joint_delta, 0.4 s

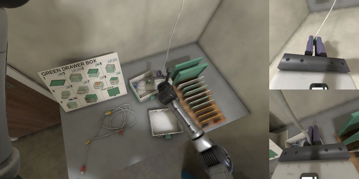R joints 32 15 -54 85 -14 -33 -128, 628 -8 171, 87 38 -32, 40 -92 0, 2. L joints 127 5 -94 46 111 -85 -123, 637 -1 754, 42 -25 -87, -13 93 -34, 10. Torso joints 577. Base. Head 17 66. Camera 217 18 803, 39 12 -91, 29 -96 0

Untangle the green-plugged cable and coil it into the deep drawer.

R508428520350435588527499 L475521469526505514564490 B500500500
